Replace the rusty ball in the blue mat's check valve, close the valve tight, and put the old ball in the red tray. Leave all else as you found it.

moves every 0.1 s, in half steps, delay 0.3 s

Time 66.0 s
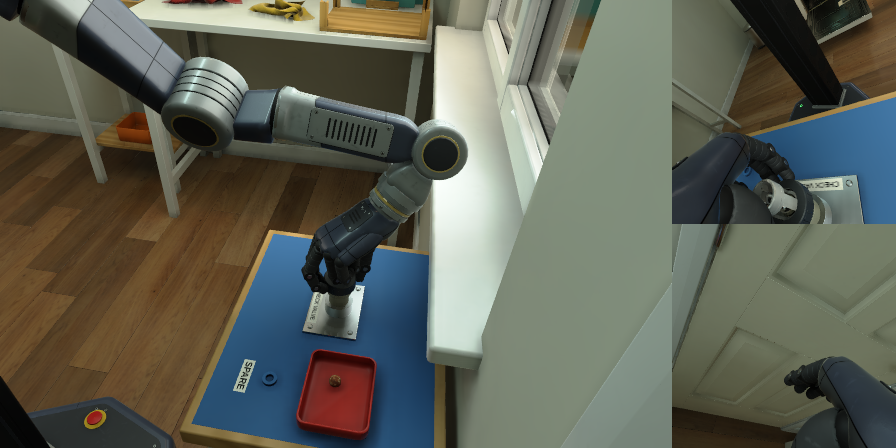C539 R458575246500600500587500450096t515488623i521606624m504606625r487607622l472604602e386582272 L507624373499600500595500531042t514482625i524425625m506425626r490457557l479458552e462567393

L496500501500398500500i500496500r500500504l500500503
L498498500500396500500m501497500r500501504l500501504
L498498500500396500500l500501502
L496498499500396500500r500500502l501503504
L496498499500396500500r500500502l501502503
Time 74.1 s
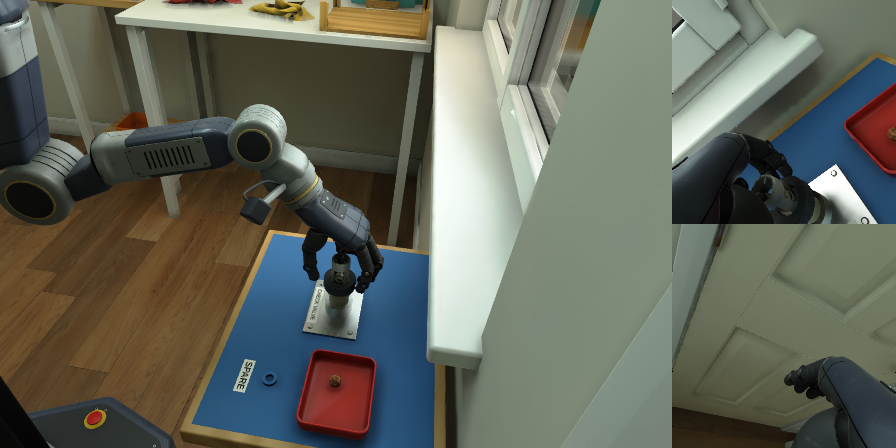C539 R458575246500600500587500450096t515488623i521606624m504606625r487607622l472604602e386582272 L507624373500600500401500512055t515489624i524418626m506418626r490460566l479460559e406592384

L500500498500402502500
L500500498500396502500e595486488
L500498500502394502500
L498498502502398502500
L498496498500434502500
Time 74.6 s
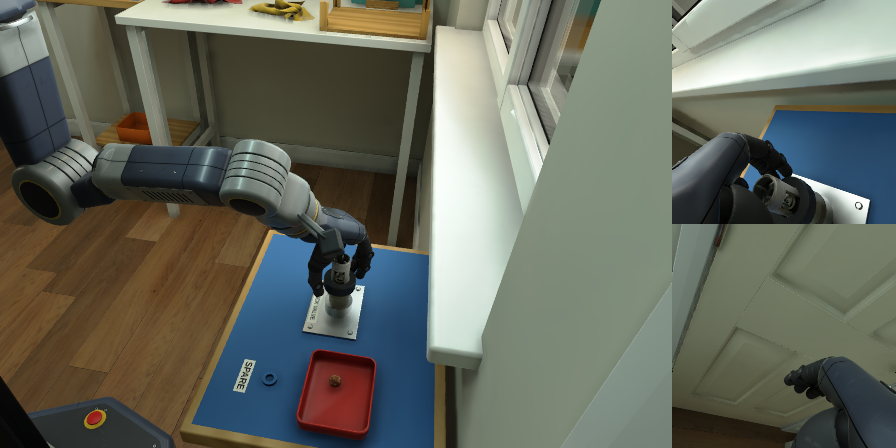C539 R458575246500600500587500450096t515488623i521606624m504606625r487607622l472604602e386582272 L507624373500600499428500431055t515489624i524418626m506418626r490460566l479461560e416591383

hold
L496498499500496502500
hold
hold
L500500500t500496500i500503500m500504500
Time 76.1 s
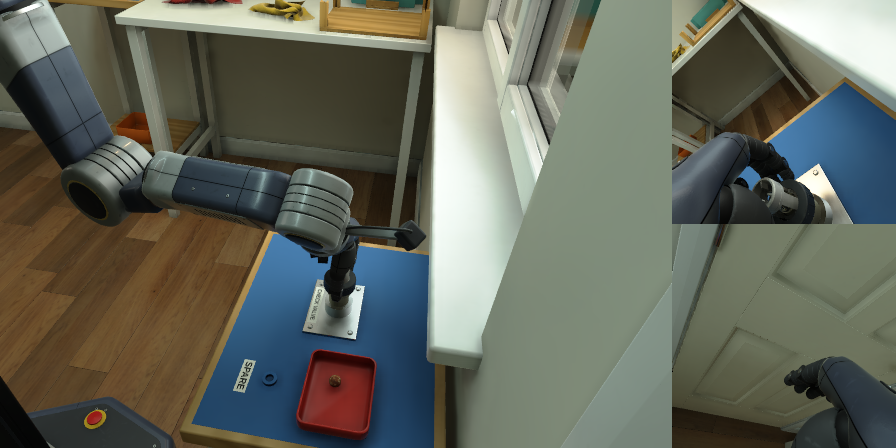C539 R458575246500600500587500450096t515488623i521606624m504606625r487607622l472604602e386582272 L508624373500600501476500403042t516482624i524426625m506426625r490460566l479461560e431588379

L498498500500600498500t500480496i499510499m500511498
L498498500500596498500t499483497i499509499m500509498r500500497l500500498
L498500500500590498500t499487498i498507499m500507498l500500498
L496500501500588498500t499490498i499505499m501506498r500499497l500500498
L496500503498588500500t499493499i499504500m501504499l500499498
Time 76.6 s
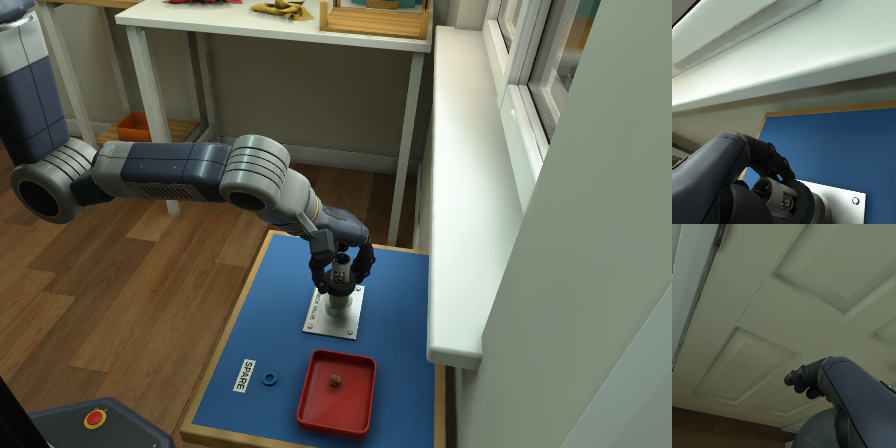C539 R458575246500600500587500450096t515488623i521606624m504606625r487607622l472604602e386582272 L508624372499600500410499456039t516481624i524427625m506427625r490460561l479461555e411592384

L498500502498590500500t499495499i500503499m501504499
L498500500498596500500t498494499i499504499m500505499r499498499
L498500500500602500500t499492499i499505499m500506499l500499500
L498500502500606500500t499489498i499506499m500507498
L498498502498606502500t500486498i499507499m500508498r500499499l500499499e594476543
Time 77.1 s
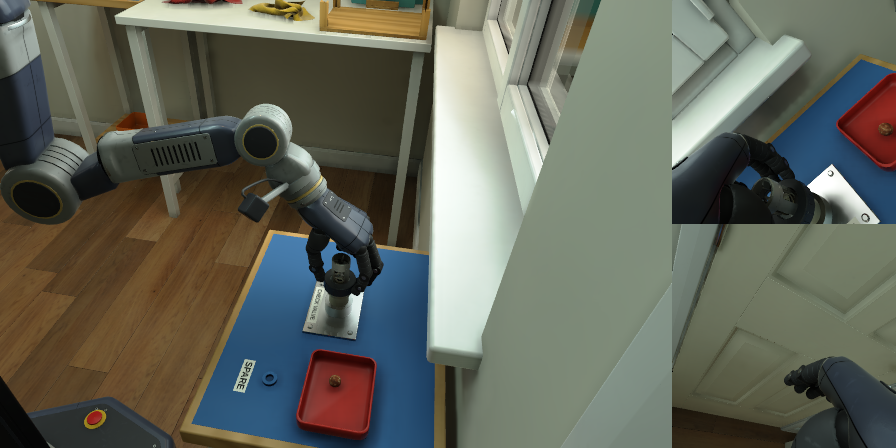C539 R458575246500600500587500450096t515488623i521606624m504606625r487607622l472604602e386582272 L508624372500600501408500539041t516482624i524426626m506426625r490459558l479460552e410592384

L498498502498606502500
L498498502498606502500
L498498500500606502500
L498498500500606502500t499488498
L498498502500606502500i499506499m500507498
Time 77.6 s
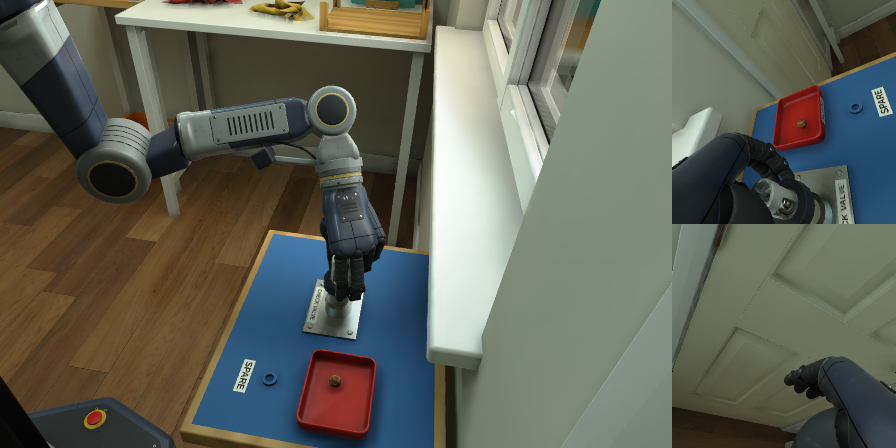C539 R458575246500600500587500450096t515488623i521606624m504606625r487607622l472604602e386582272 L508625372501600500482500598040t516481624i524426625m506426625r490457557l478458551e432587393

L498498502500606502500t498489498
L498498502500606502500
L498498502500596502500t499490498
L498496500500556500500
L498496500500518500500
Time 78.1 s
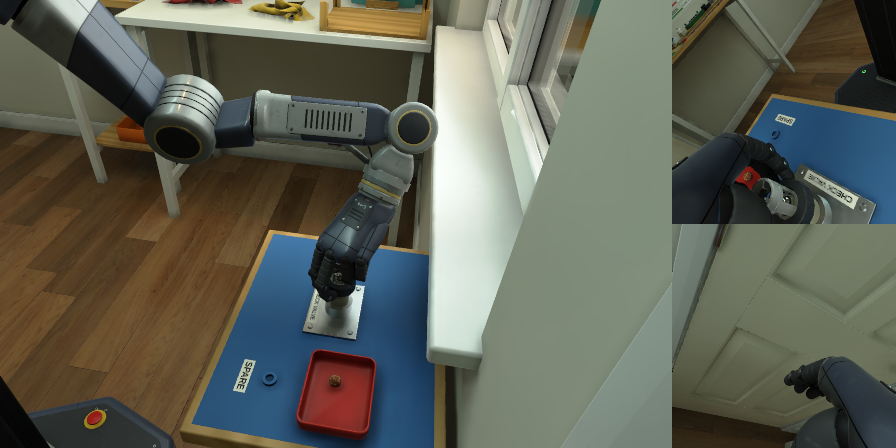C539 R458575246500600500587500450096t515488623i521606624m504606625r487607622l472604602e386582272 L508625372500600500574500568040t516481624i524426625m506426625r490457556l478458551e455573396

Lt500488498
Lt500487498m500508498
Lt500491499i500505500m500506499
L498498500502496500500t500497500i500501500m500502500
L498498500502486500500t500501500i500499500m500499500
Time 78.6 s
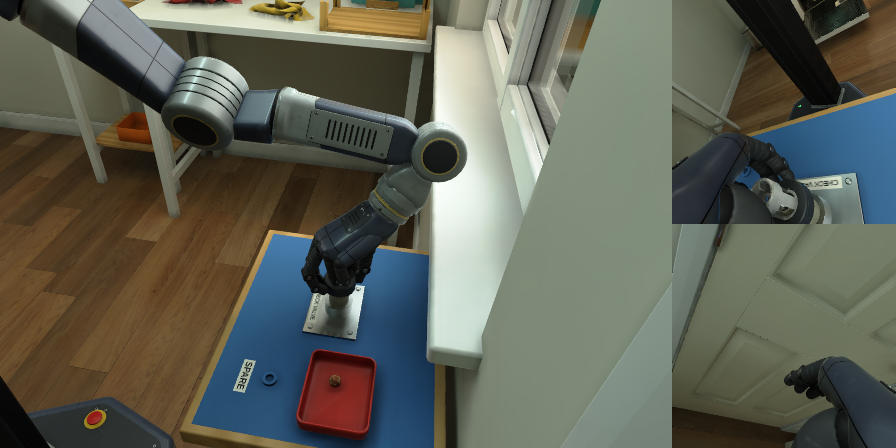C539 R458575246500600500587500450096t515488623i521606624m504606625r487607622l472604602e386582272 L507625373500600499596500529040t515481624i524426625m506426625r490457556l478458551e462567393

L498498500500464500500t500503500i500498500m500498500
L498498500500442500500t500504500i500497500m500497500
L496500501500420500500t500505500i499496500m500496500
L496500501500402498500t500504500i499494500m500495500r500502504l500501501
L496498501500396498500i500496500r500501504l501502505
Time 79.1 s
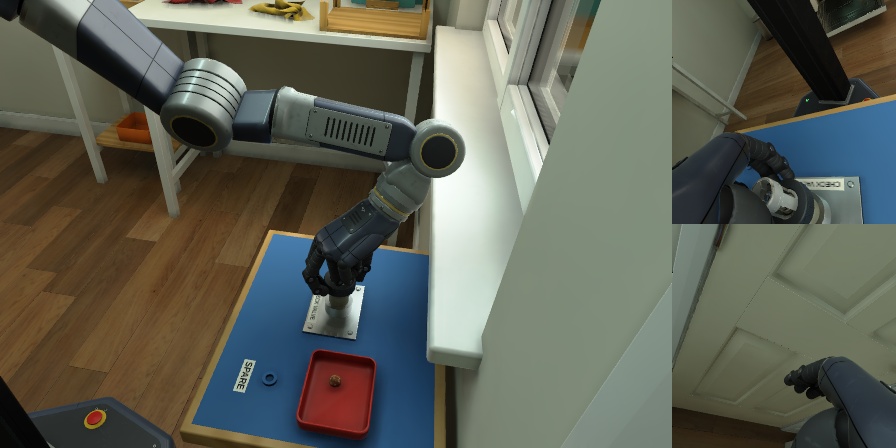C539 R458575246500600500587500450096t515488623i521606624m504606625r487607622l472604602e386582272 L508625373500600500591500542044t515483624i524424625m506424626r490457556l478458551e461568394

L498498498500396500500r500503505l500502504
L498498498500396500500r500501506
L496498501500394500500l501502503
L496498499500394500500l501501503
L498500498500396500500r500500502
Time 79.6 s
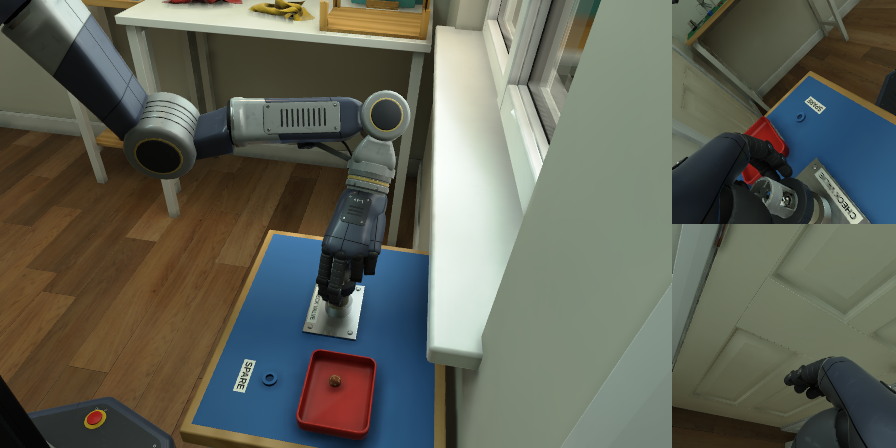C539 R458575246500600500587500450096t515488623i521606624m504606625r487607622l472604602e386582272 L508625373500600500524500597054t514488624i524419626m506419626r490459561l479460555e443582395

L498500498500396500500
L498498498500398500500l500500501
L498498498502402498500
L500500498502406498500l500500501
L499500496500410500500l500499501
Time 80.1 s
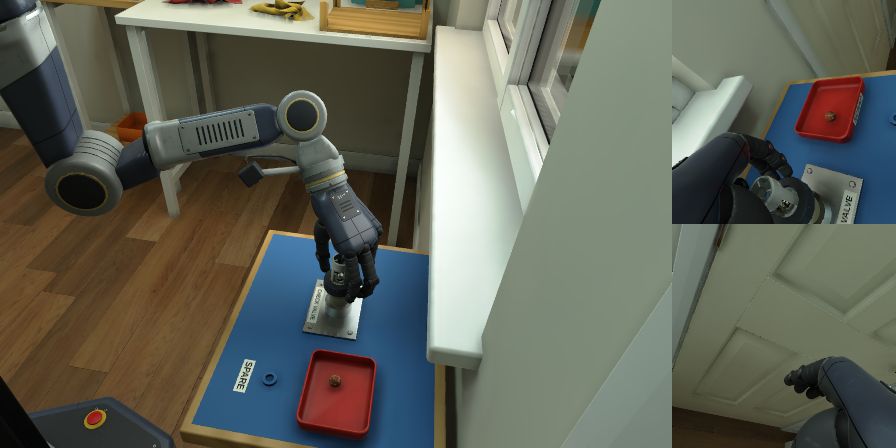C539 R458575246500600500587500450096t515488623i521606624m504606625r487607622l472604602e386582272 L508625373499600500438500578055t515488624i524419626m506418626r490460566l479462558e418591387

L499500496500414500500
L500500498502412500500
L500500498502408500500
L500498498500404500500
L500498498500400502500e582490495
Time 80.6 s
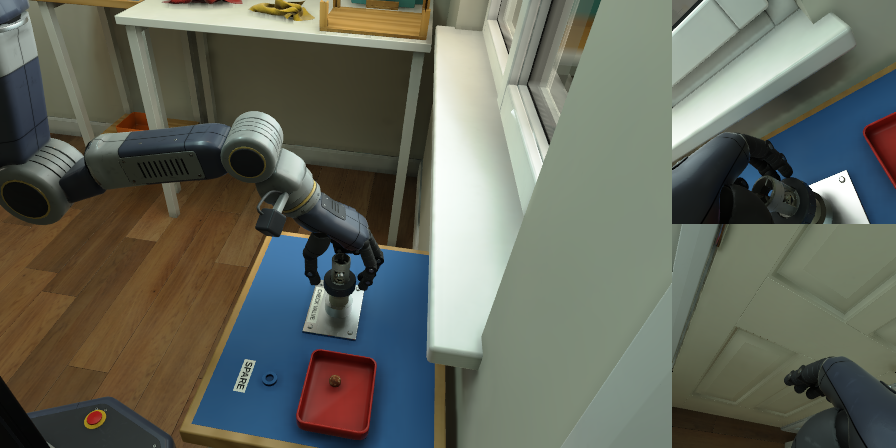C539 R458575246500600500587500450096t515488623i521606624m504606625r487607622l472604602e386582272 L507625373500600499400500491055t515488624i524419626m506418626r490460566l479461559e406592384

L498500500500396502500
L498500502502394502500
L498498498502408502500
L497496496500448502500
hold
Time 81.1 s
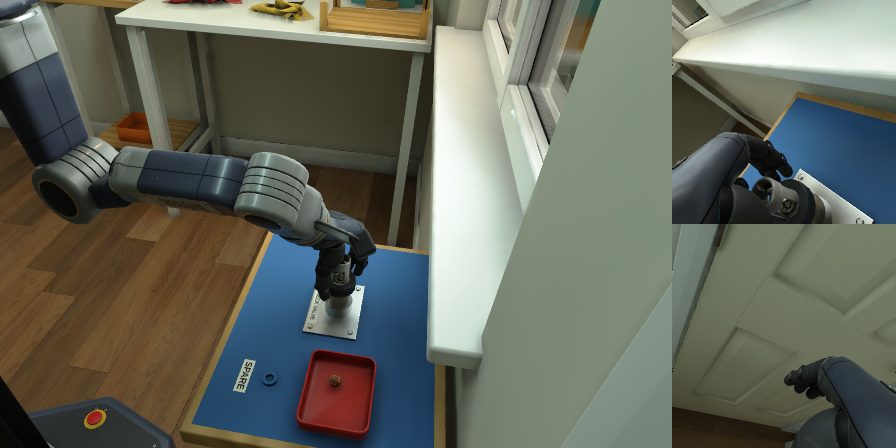C539 R458575246500600500587500450096t515488623i521606624m504606625r487607622l472604602e386582272 L508625373501600499448500415055t515488624i524419626m506418626r490460566l479461559e423590382

L498498500500498502500
hold
hold
Lt500495500i500505500m500505500
L496500501
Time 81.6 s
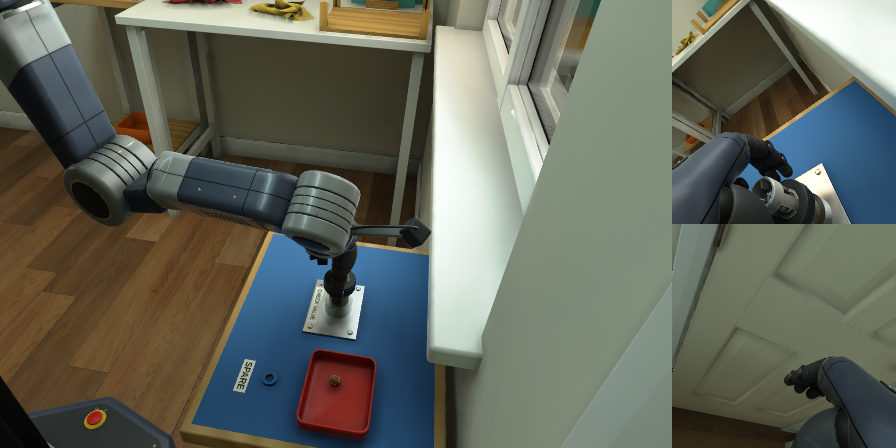C539 R458575246500600500587500450096t515488623i521606624m504606625r487607622l472604602e386582272 L507625373500600500489500401055t515488624i524419626m506418626r490460566l479461559e434587378

Li500505500m500506500
L496498501500502500500t500496500i500505500m500505500
L498498500500506500500t500496500
L498498500500512500500t500499500i500501500m500501500
L498498500500532500500t501488498i499506499m500506498r500500498l500500499
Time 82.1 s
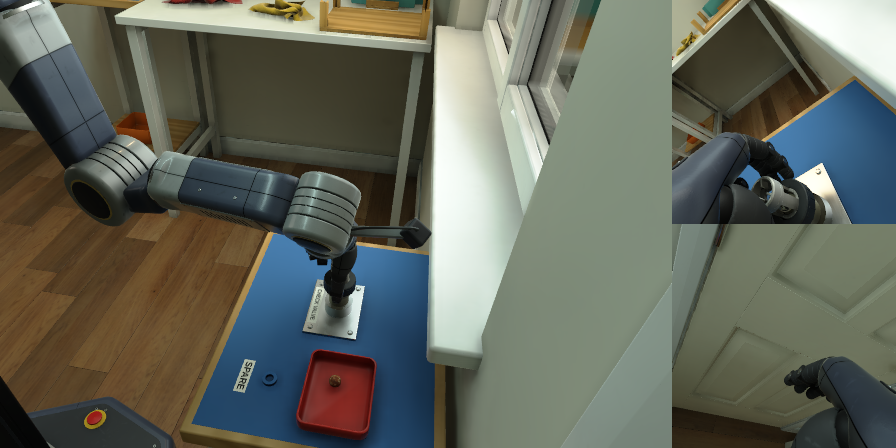C539 R458575246500600500587500450096t515488623i521606624m504606625r487607622l472604602e386582272 L507625373500600501489501401046t515484624i524423626m506423626r490460566l479461559e434587378

L498500500500556500500t501477495i498511498m500511496r500500497l501500497
L498500500498580500500t501474494i498513497m500513496
L498500500498596500500t501478495i499511498m500510497r500500497
L498500500500602498500t500479495m500511497r500500497l501500498
L498500500500602498500t500483497i500510499m500509498l501500498
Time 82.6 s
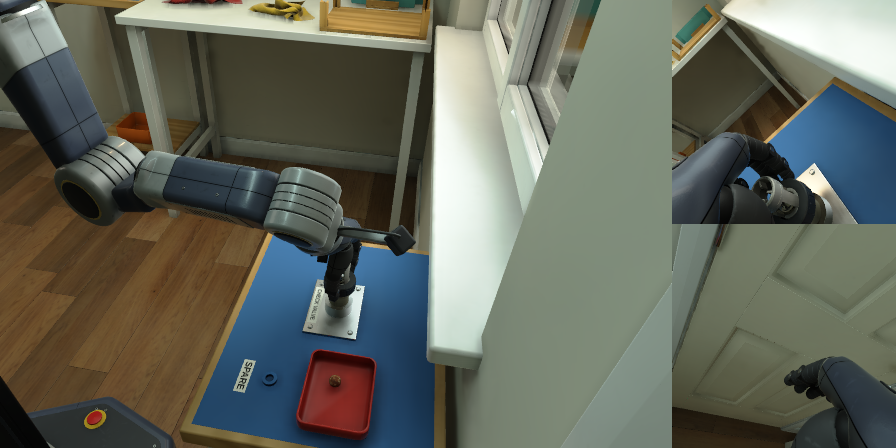C539 R458575246500600500587500450096t515488623i521606624m504606625r487607622l472604602e386582272 L507625373500600501464500407041t516482624i524426625m506426625r490460565l479461558e428589380

L498498498500596500500t499485497i499509498m500508498r500500497l500500498
L498498498500590500500t499487498i499508499r500500497l500500498
L498500498500588498500t499489498i499507498m500507498l500500498
L496500501498588498500t499491499i499506499m500506499r500499498l500499498
L496500501498590500500r500499498
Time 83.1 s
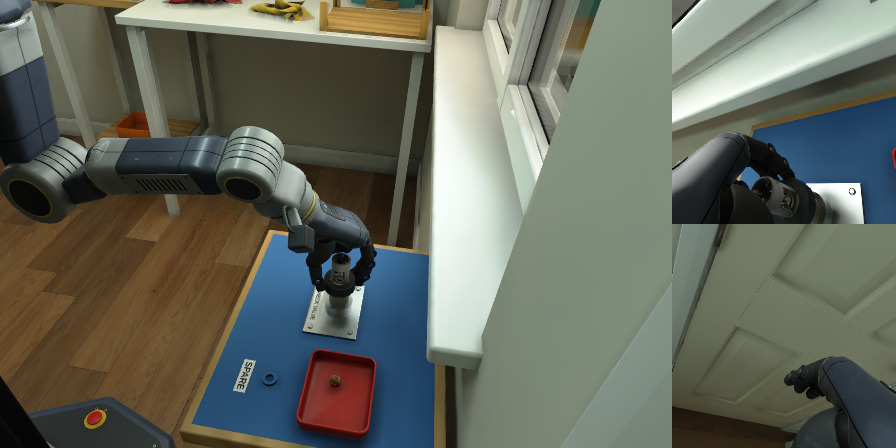C539 R458575246500600500587500450096t515488623i521606624m504606625r487607622l472604602e386582272 L507625373499600500404499473040t516481624i524426626m506426625r490460561l479461555e408592384

L496500501500596502500l500499499
L496500501500602500500r499499499l500499499
L496500501498606500500e584486537
L496500501498606502500
L496500501500606502500r500498499l500499499
